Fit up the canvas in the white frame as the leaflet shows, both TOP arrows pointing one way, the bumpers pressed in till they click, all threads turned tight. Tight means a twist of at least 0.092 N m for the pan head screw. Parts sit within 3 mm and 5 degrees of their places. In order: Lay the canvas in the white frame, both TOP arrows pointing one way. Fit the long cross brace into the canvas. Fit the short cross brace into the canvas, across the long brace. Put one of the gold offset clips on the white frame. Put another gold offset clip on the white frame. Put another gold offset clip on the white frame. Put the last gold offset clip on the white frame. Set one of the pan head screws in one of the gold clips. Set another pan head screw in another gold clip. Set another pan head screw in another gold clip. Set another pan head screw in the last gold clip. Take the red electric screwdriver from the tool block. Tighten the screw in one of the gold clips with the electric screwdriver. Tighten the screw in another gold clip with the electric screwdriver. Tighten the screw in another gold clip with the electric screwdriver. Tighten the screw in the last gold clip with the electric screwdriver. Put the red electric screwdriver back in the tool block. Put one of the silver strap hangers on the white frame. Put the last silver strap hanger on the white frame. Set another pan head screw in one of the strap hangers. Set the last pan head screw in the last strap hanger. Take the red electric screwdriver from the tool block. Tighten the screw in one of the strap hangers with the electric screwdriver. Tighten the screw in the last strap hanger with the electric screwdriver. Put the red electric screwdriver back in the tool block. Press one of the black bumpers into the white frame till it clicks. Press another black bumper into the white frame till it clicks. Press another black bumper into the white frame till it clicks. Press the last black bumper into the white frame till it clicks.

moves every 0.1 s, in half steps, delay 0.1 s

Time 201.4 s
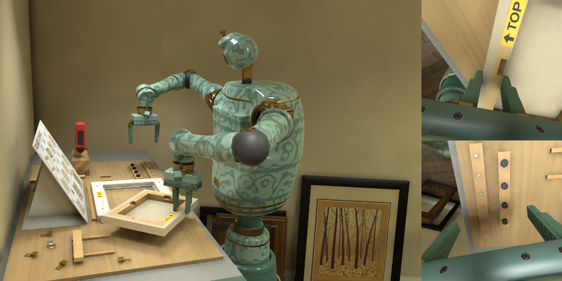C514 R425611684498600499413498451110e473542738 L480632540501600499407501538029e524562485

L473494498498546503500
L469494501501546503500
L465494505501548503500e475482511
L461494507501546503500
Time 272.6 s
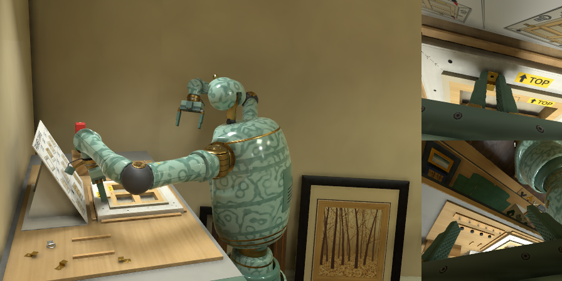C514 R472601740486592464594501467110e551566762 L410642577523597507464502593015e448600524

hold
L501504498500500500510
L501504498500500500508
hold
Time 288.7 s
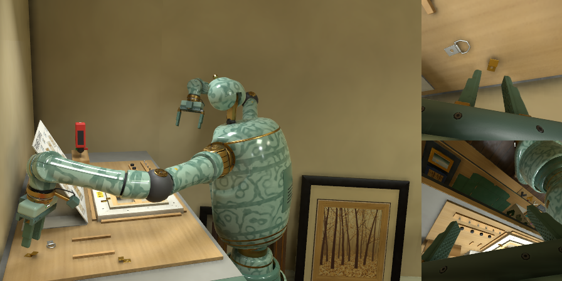C514 R472601740486592464594501467110e551567762 L384639489478597503487500401034e464601511

L492542502
L493532500
L497520501
L497512501
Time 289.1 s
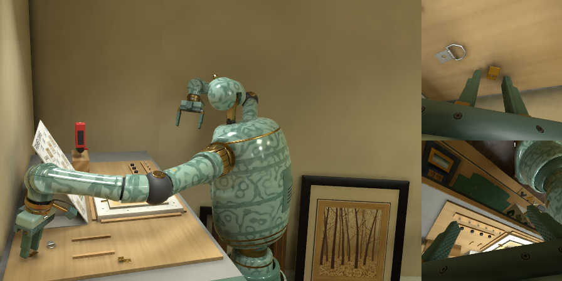C514 R472601740486592464594501467110e551567762 L383646490478597503486500401034e463602511

L500504500
L500502500
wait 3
L501500498500498500466
hold
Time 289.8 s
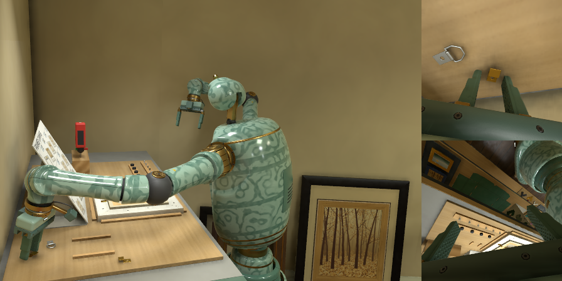C514 R472601740486592464594501467110e551567762 L383647490478597503486500401034e463602511

L500500500500498500500
hold
L502496501
L510482503500502500500
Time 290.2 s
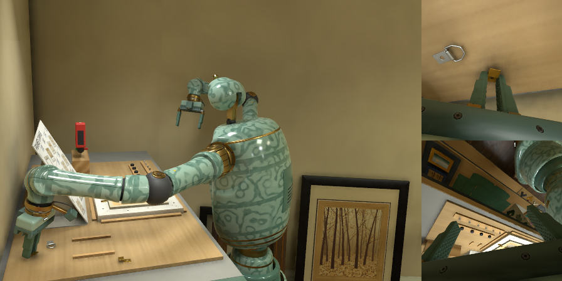C514 R472601740486592464594501467110e551567762 L383647490478597502487500401015e463602511

L519464507500510500500
L531466514498540499500
L542476520499570497500
L553486529499582495500
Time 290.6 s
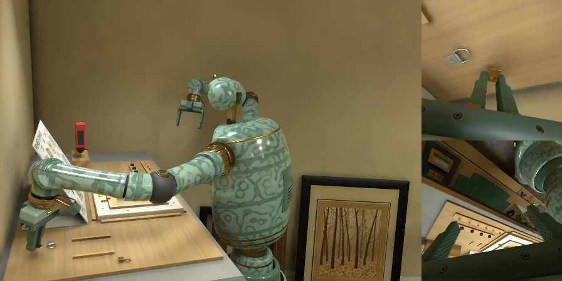C514 R472601740486592464594501467110e551566762 L386642491478598505475499403015e467600509

L558486539499588495500
L559488549496588495500
L555490553496588495500
L545494550496588495500
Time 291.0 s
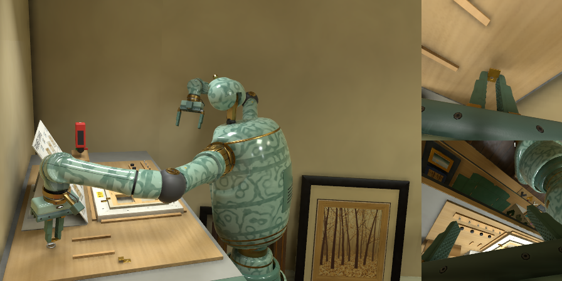C514 R472601740486592464594501467110e551567762 L398639499488598514424499436015e474598506

L537496547497590498500
L533496547496588500500
L532496549496586500500
L530496552496586500500
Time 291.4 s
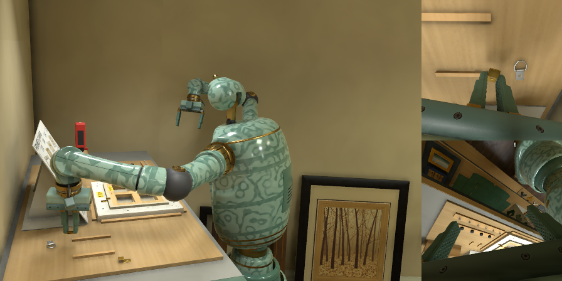C514 R472601740486592464594501467110e551567762 L406638509499599515400500494015e478596505

L530496555496586500500
L530496555495586501500e504502498
L532496556496588502500
L530496555498586503500
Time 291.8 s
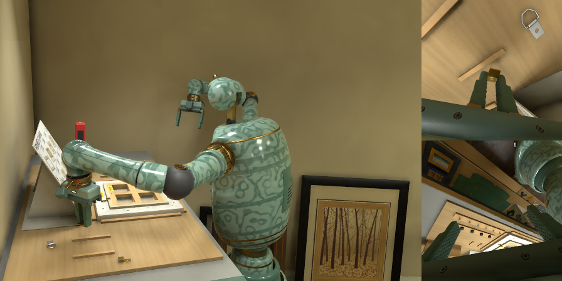C514 R472601740486592464594501467110e551566762 L413637522507599509421500561015e479595504

L529498557498586503500
L526496557498586503500
L527496556498586503500
L527496556500586504500
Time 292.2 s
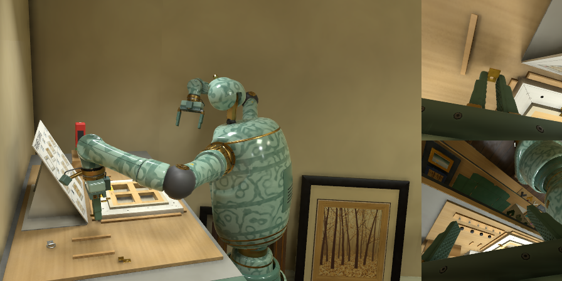C514 R472601740486592464594501467110e551566762 L418637532508600503465501594015e480594504

L526496557501588505500
L528496558502588504500
L528496558502586504500
L526496557502586504500
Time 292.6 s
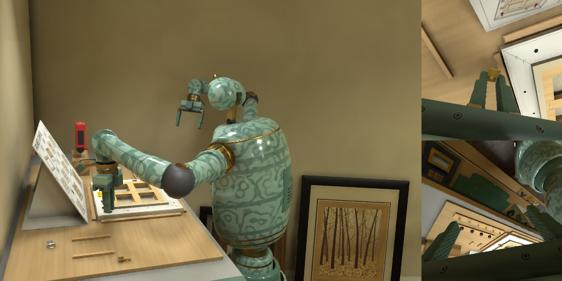C514 R472601740486592464594501467110e551566762 L424636546505600498535500594015e479594504

L525496556502584504500
L524496554503578502500
L523496548503570502500
L517498538502556501500
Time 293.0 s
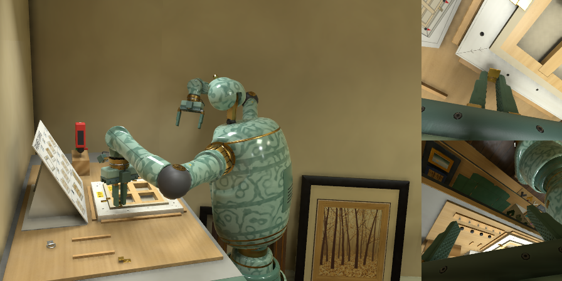C514 R472601740486592464594501467110e551566762 L429635556502600498578500563015e476595505

L513498526502538501500
L506498513503520499500
hold
hold
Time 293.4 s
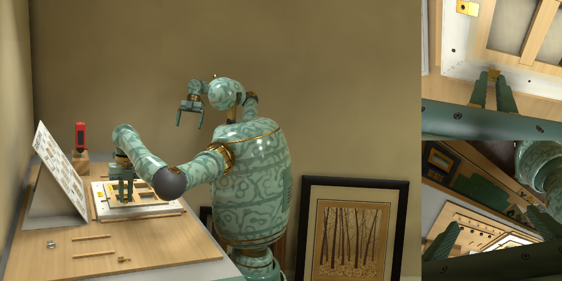C514 R472601740486592464594501467110e551566762 L432635562501600499593500536015e473597506

L502500501500500500500
hold
R503492499e504482493 L503492499
R504478498e508460486 L501480498499500502500e500486500
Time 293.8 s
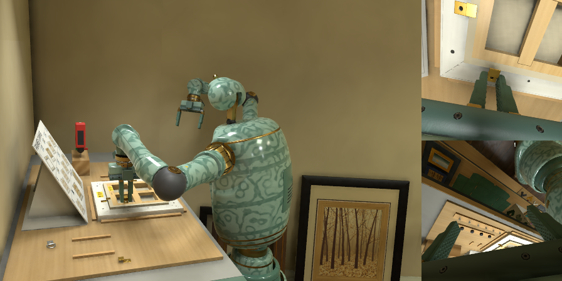C514 R472601740486592464594501467110e551566762 L432635562501600499593499536015e473597506

R504464498e509438480 L501466498e500476500
R503454499e509426477 L504456498e499470502
R503446499501500503500e508422475 L503446499e498468503
R503446499e505424475 L502444501e495470504
